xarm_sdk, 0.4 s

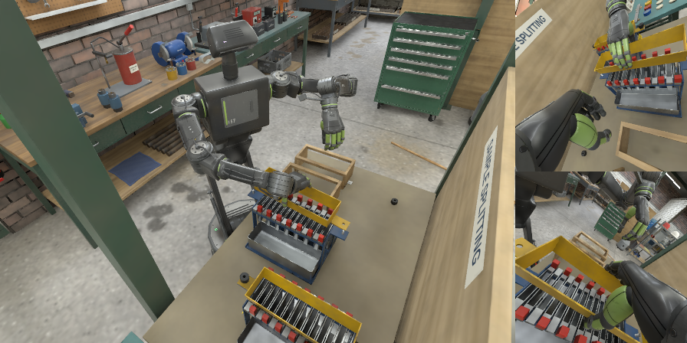R 523 7 278, -13 11 -99, -48 86 16, 96, tips 16 -4 124, 21 111 121, 5 105 126, -12 109 121, -28 99 105. L 402 234 338, 0 0 -100, -94 34 0, 26, tips 15 -26 124, 21 -67 125, 4 -67 125, -13 -68 121, -27 -70 109. Base. Camera 1117 -388 1024, -68 30 -67, 44 90 -5
right.set_servo_cartesian([522.9, 6.8, 278.3, 170.9, -3.2, -150.3])
right.set_gripper_position(850)
right.move_thumb(16.2, -3.8, 124.0)
right.move_index(21.3, 111.4, 120.5)
right.move_middle(4.8, 105.0, 125.9)
right.move_ring(-12.4, 109.1, 121.4)
right.move_little(-27.9, 99.0, 105.2)
left.set_servo_cartesian([401.9, 234.1, 338.4, 179.9, -0.3, -109.6])
left.set_gripper_position(231)
left.move_thumb(15.0, -26.3, 124.3)
left.move_index(20.7, -67.3, 125.3)
left.move_middle(4.4, -67.5, 125.1)
left.move_ring(-12.5, -68.0, 121.4)
left.move_little(-27.1, -70.0, 108.8)
base.move(0.0, 0.0, 0.0)

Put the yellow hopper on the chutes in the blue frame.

right.set_servo_cartesian([523.9, 6.5, 269.9, 171.0, -3.1, -149.4])
right.set_gripper_position(706)
right.move_thumb(11.3, 28.7, 122.7)
right.move_index(21.0, 82.5, 126.3)
right.move_middle(6.1, 78.9, 125.4)
right.move_ring(-11.7, 93.6, 125.1)
right.move_little(-28.3, 100.3, 104.4)
left.set_servo_cartesian([401.5, 232.9, 338.6, 179.9, -0.3, -109.6])
left.set_gripper_position(235)
left.move_thumb(15.3, -25.8, 124.4)
left.move_index(20.7, -67.8, 125.3)
left.move_ring(-12.3, -67.1, 122.0)
left.move_little(-27.1, -70.2, 108.9)
base.move(0.1, 0.1, 0.0)
